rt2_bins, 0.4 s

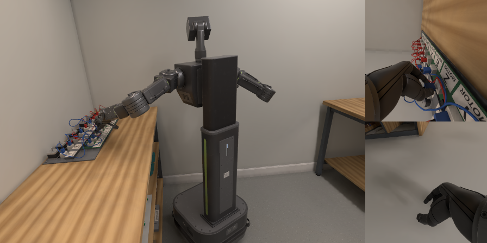R 343 -496 138, 52 -52 -68, 78 61 12, 17, tips 13 19 104, 13 60 105, 5 36 62, -8 34 55, -18 33 50. L 327 575 54, 39 55 -74, -88 45 -13, 4, tips 13 -27 105, 13 -51 106, 6 -38 53, -8 -36 47, -19 -35 43. Base. Camera -950 780 526, 79 -50 -36, -55 -83 -6

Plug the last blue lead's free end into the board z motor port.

0 128 128 128 128 128 128 204 128 128 128 128 128 128 128 128 128 128 128 128 128 128 128 128 129 126 129 129 127 255 128 128 128 128 128 128 128 128 128 128 128 128 128 128 128 128 128 128
